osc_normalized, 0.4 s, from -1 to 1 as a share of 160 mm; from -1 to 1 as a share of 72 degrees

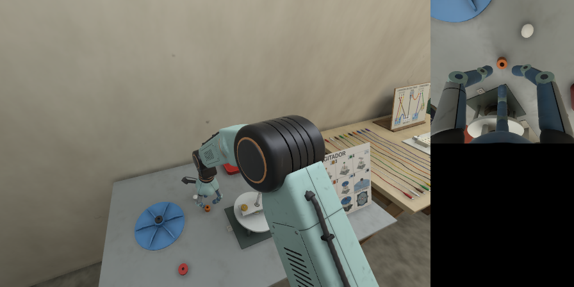R 492 181 74, 0 0 -100, 70 -71 0, 40, tips 0 -28 147, 24 14 146, -24 14 147. Base. Camera 59 200 721, 79 -9 -61, -12 -99 0

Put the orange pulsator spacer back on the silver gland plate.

[0.013, 0.015, -0.144, -0.004, -0.002, 0.020, 0.44, 0.000, 0.000, 0.000, 0.000, 0.000, 0.000, 0.000, 0.000, 0.000, 0.000, 0.000, 0.000]
